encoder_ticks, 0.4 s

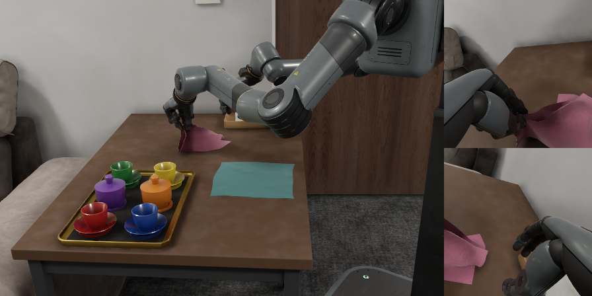R joints 36 13 -60 92 1 -84 84, 560 67 81, 4 12 -99, 98 -20 2, 48, tips 16 15 123, 26 79 124, 6 79 125, -13 41 67. L joints 14 48 -23 103 49 -50 22, 605 249 83, 3 -26 -97, -98 20 -8, 0, tips 15 -39 123, 24 -52 125, 6 -56 122, -14 -43 56. Torso joints 659. Base. Camera -338 1290 584, 57 -73 -38, -80 -60 -4
2462,2199,1367,3096,2061,1095,3000,48,16,15,123,26,79,124,6,79,125,-13,41,67,2203,2594,1786,3218,2601,1477,2301,0,15,-39,123,24,-52,125,6,-56,122,-14,-43,56,659,0,0,2048

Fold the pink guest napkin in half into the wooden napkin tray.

2464,2198,1369,3094,2063,1100,2996,47,16,14,123,26,79,124,6,80,125,-13,41,67,2203,2594,1786,3211,2606,1481,2294,0,20,-61,114,23,-36,118,6,-51,120,-13,-43,56,659,0,0,2048
